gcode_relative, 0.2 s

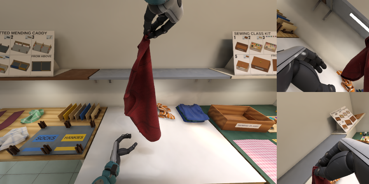R 493 -34 1400, 81 35 -47, 39 -92 0, 0, tips 16 38 125, 21 50 126, 5 46 125. L 494 35 899, 59 -80 -9, -81 -59 0, 43, tips 15 -18 125, 21 -76 125, 4 -76 125. Base. Head 0 28. Camera 169 0 1368, 89 0 -46, 0 -100 0

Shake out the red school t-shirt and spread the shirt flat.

T1 G91 G1 X0.0 Y0.0 Z0.0 A0.0 B0.0 C0.0 S0.6
T2 G91 G1 X17.8 Y-19.9 Z-6.5 A-0.1 B-0.2 C2.6 S43.5
